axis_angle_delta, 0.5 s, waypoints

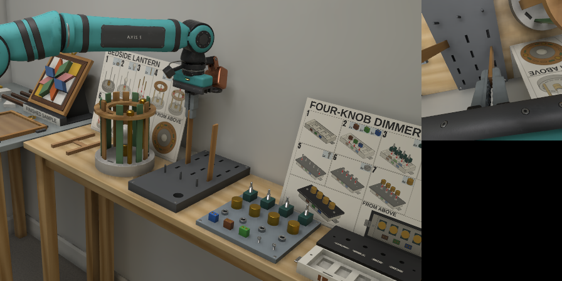R 741 -389 185, 0 0 -100, 18 98 0, 5. Camera -409 -1043 619, 83 42 -36, 47 -88 7

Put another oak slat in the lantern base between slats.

position: -0.6 0.7 19.8; rotation: -0.02 -0.04 -1.00 4.7; gripper: 0.0
